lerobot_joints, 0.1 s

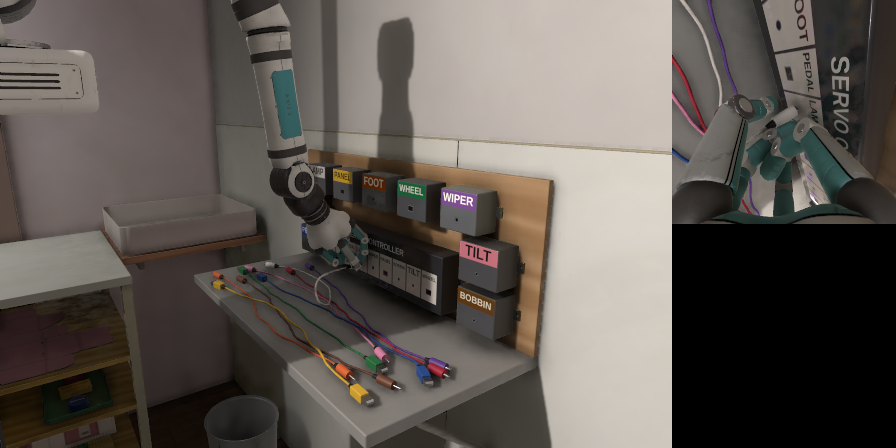R joints -1 72 100 -8 -29 74, 656 24 76, 60 7 -79, 35 -92 18, 27, tips 0 -24 150, -20 6 99, 12 17 146, -12 16 145, 9 3 130. Torso joints 970. Base. Camera 85 -833 415, 51 83 -24, 85 -53 -2
{"j1.pos": -0.6, "j2.pos": 71.7, "j3.pos": 100.2, "j4.pos": -7.9, "j5.pos": -29.5, "j6.pos": 74.2, "grip.pos": 17, "thumb_x.pos": 0.0, "thumb_y.pos": -24.3, "thumb_z.pos": 149.9, "index_x.pos": -19.7, "index_y.pos": 6.1, "index_z.pos": 99.0, "middle_x.pos": 12.0, "middle_y.pos": 16.6, "middle_z.pos": 146.0, "ring_x.pos": -12.2, "ring_y.pos": 16.3, "ring_z.pos": 145.2, "little_x.pos": 8.7, "little_y.pos": 3.1, "little_z.pos": 130.1, "t1.pos": 970.4, "forward.pos": 0.0, "left.pos": 0.0, "turn_left.pos": 0.0}

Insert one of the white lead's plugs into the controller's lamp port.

{"j1.pos": -0.5, "j2.pos": 71.7, "j3.pos": 100.0, "j4.pos": -8.0, "j5.pos": -29.2, "j6.pos": 74.7, "grip.pos": 18, "thumb_x.pos": 0.0, "thumb_y.pos": -24.6, "thumb_z.pos": 150.1, "index_x.pos": -19.9, "index_y.pos": 6.1, "index_z.pos": 98.7, "middle_x.pos": 14.3, "middle_y.pos": 17.0, "middle_z.pos": 147.8, "ring_x.pos": -11.9, "ring_y.pos": 16.0, "ring_z.pos": 145.3, "little_x.pos": 8.3, "little_y.pos": 3.0, "little_z.pos": 130.3, "t1.pos": 970.4, "forward.pos": 0.0, "left.pos": 0.2, "turn_left.pos": 0.0}
